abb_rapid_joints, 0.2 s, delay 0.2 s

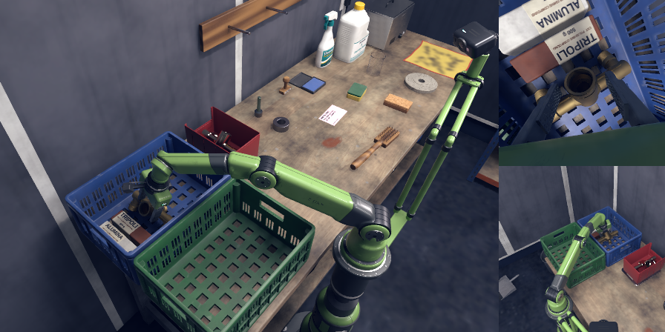R joints -29 62 39 -19 67 115, 578 320 82, 32 17 -93, 93 -26 27, 74. Camera -122 702 1047, 43 -54 -72, -76 -64 3
MoveAbsJ [-29.2,62.3,39.3,-19.1,67.1,115.0], vmax, fine, tool0;
g_MoveTo 74.1;

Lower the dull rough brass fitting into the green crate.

MoveAbsJ [-29.1,62.6,39.0,-19.1,67.1,114.9], vmax, fine, tool0;
g_MoveTo 34.1;
